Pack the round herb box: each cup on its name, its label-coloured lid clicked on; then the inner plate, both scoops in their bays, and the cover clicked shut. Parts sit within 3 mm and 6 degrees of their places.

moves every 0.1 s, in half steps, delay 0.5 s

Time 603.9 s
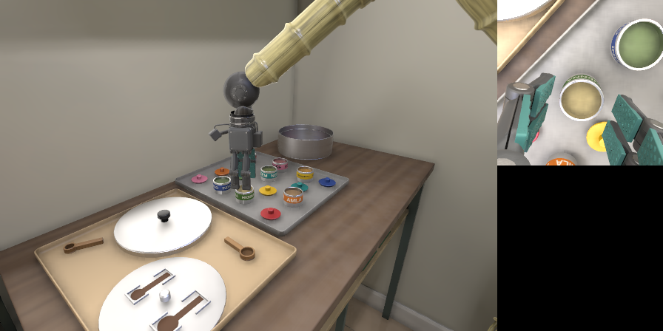C523 R497580425500600500521500598063e593451416

hold
R500498500500500502460
R500500500500500500460
R500500500500500500460
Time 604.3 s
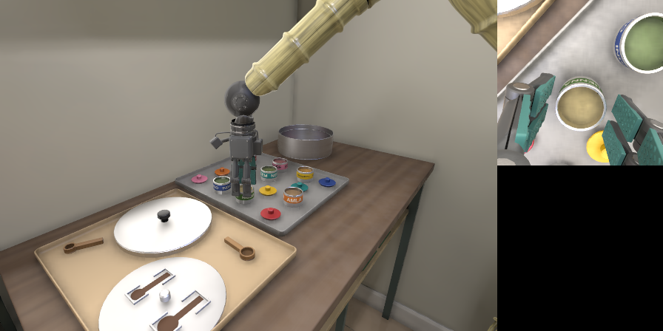C523 R497586425500600500521500598063e591454416

R500500498500500500490
R500500498500500500490
R500500500500500500490
R500500500
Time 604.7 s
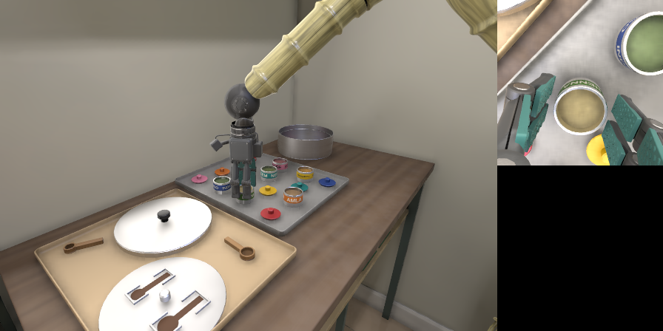C523 R497587425500600500521500598057e590454417

hold
hold
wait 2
R502490502
R505478508
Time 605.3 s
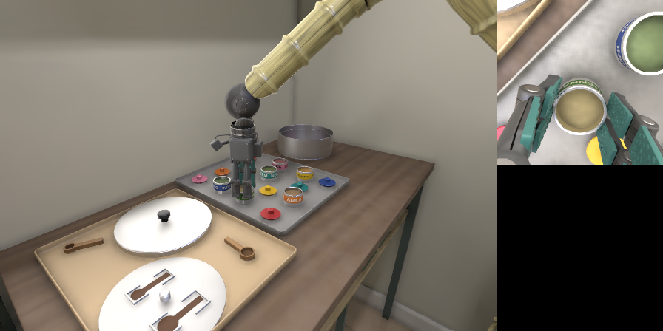C523 R497587425500600500521500598050e590454416

R516464527
R529458546
R541458567500502500500
R548462582500506500500
R552466588500512500500
R554472590500514498500
R554476588500514498500
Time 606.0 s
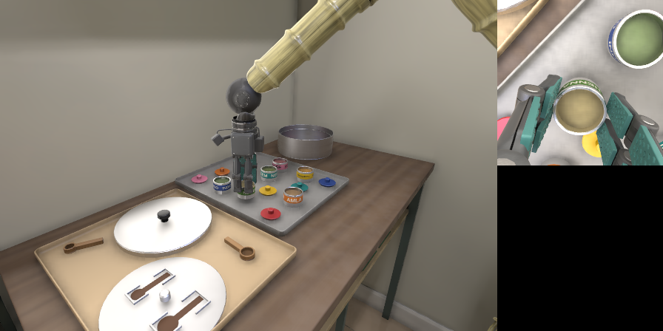C523 R499583427500600500521500598050e593452418

R554476590500514498500
R554478590502516500500e545486541
R554480590502516500500e545488541
R554480590500514498500
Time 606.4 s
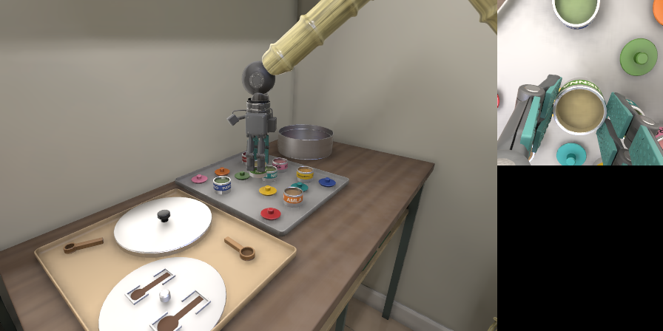C523 R509574444499600500525500597050e604445426

R554482590500514498500
R552482590502516500500
R552482590502516500500
R554482590500514500500
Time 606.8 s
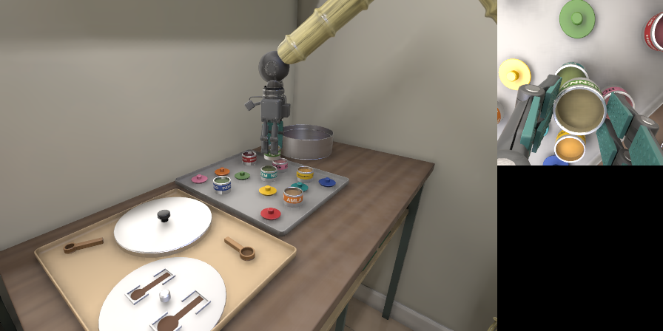C523 R521570463499600500536500593050e614442435

R554484588500514498500
R556486592502516498500
R554490590502516500500
R552492586502514500500
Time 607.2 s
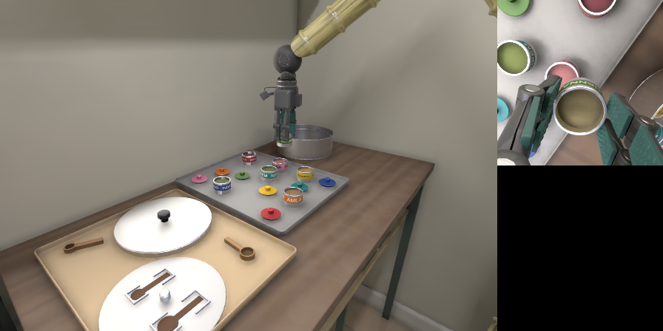C523 R533566483500600500546500589050e624440443

R550498582500512500500
R541504569500512500500e524514534
R532510554502510498500e514514527
R520512531502506498500e503510516
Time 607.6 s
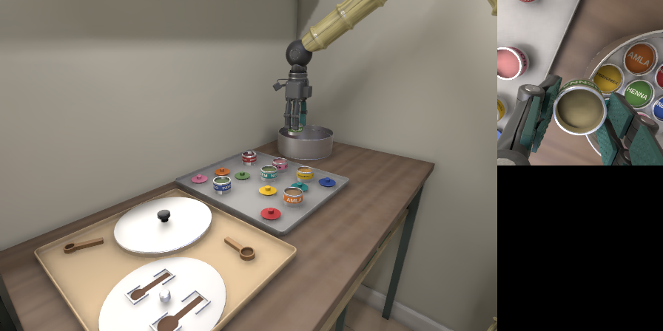C523 R545563503500600500556500583050e632440451

R509512515e497506508
R502508504
hold
hold
